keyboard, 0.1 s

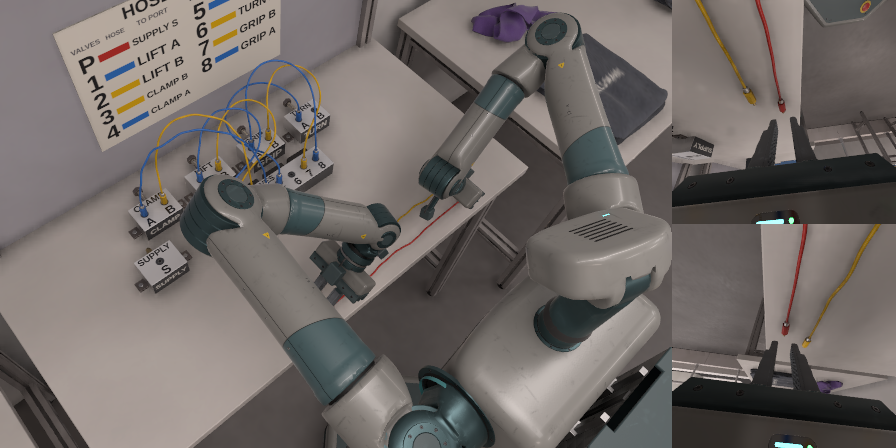R 422 1139 791, 49 74 45, -67 0 74, 24. L 35 1139 438, -50 74 -45, 67 0 -74, 24. Base. Camera 2038, 8 86 50, 100 -9 0

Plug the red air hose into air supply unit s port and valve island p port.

-
